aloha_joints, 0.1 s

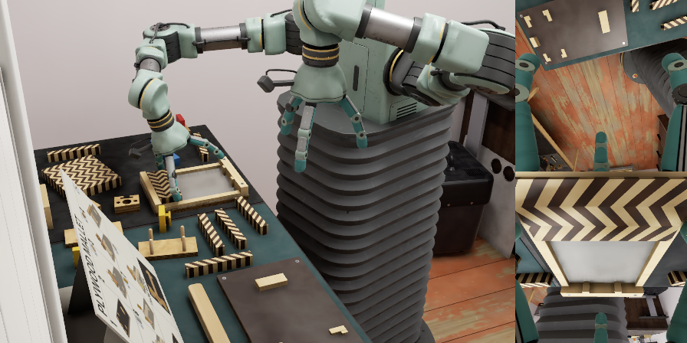R joints 86 39 -94 98 -110 108 -20, 438 -177 51, -32 10 -94, -69 -70 16, 142, tips 0 -95 138, 83 48 138, -82 47 138. L joints 128 50 -102 98 -111 130 -89, 451 297 322, 0 0 -100, 0 -100 0, 142, tips 0 82 147, 71 -41 147, -71 -41 147. Torso joints 349. Base. Camera 1146 1043 812, -53 -70 -47, -80 60 0
[2.226, 0.874, -1.784, 1.707, -1.938, 2.268, -1.546, 1.00, 0.000, 0.082, 0.147, 0.071, -0.041, 0.147, -0.071, -0.041, 0.147, 1.494, 0.679, -1.635, 1.708, -1.920, 1.883, -0.354, 1.00, 0.000, -0.095, 0.138, 0.083, 0.048, 0.138, -0.082, 0.047, 0.138, 0.349, 0.000, 0.000, 0.000]

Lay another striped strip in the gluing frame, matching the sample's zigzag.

[2.226, 0.874, -1.784, 1.708, -1.938, 2.268, -1.546, 1.00, 0.000, 0.082, 0.147, 0.071, -0.041, 0.147, -0.071, -0.041, 0.147, 1.527, 0.678, -1.627, 1.721, -1.905, 1.911, -0.350, 1.00, 0.000, -0.097, 0.137, 0.085, 0.049, 0.136, -0.084, 0.048, 0.136, 0.349, 0.000, 0.000, 0.000]
